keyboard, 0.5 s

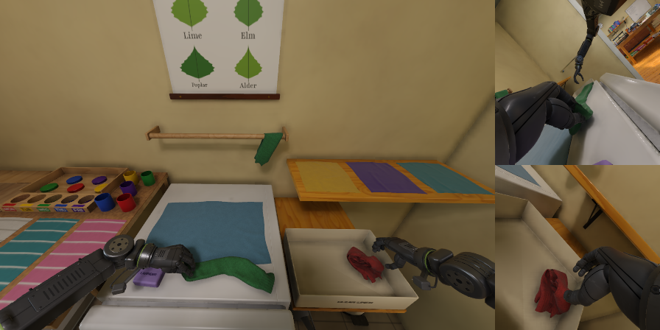R 437 535 298, -3 98 17, -18 -18 97, 36, tips 13 15 105, 18 63 105, 3 64 106, -11 64 102, -23 66 92. L -174 534 253, 57 82 0, -82 57 -1, 0, tips 12 -36 104, 18 -42 105, 3 -42 107, -11 -38 103, -24 -40 92. Base. Head 0 32. Camera 667, 0 53 85, 100 0 0

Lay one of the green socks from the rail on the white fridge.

L> thumb -5 35 22 index 3 -27 12 middle -1 -22 7 ring -1 -11 0 little -2 -12 1
